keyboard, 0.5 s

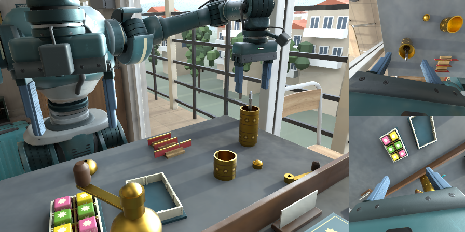R -149 142 358, 0 100 -1, 99 0 16, 92. L 209 200 727, -1 100 1, -94 0 -35, 76. Base. Camera 382, -1 36 93, 100 4 0

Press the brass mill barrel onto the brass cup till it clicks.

L> a1 f67 w3
